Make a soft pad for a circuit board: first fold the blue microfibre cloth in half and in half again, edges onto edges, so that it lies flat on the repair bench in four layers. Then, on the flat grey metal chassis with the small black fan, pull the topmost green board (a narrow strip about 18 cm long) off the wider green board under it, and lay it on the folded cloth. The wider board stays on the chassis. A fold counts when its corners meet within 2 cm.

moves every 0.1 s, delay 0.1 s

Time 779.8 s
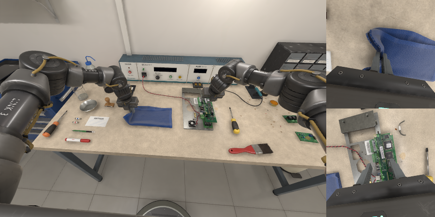C548 R572639394501591541600500497051e603557318 L459650380498598518600503494007e421550330

L537493497504499512500
L540495497504499511500
L541496496504499511500
L542499495505499510500
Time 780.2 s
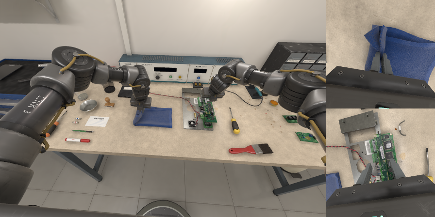C548 R572639394501591541600500497051e603557317 L473649379485596522598517496007e443550331

Re500501500 L543500495505499508500e553512494
L543501496505500506500
L544502496505500504500
L544503496506500504500
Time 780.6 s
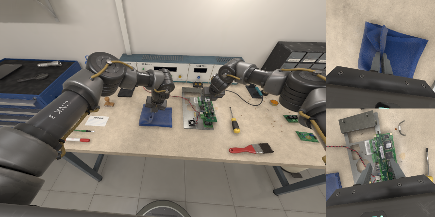C548 R572638394501591541600500497051e603556317 L491648377476593529597526498007e464553328

R500500499 L542504495506500504500
L535506496504500503500
L527509497503500502500e532520482
L520512498e525522484
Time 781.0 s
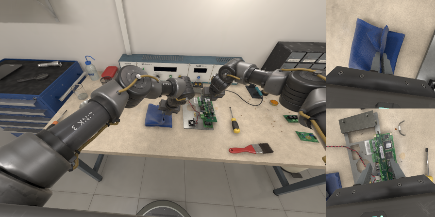C548 R572638394501591541600500497051e603556317 L507652376472589535595530500007e482561321

L515512499
L508508500
L503503500501501500500
hold
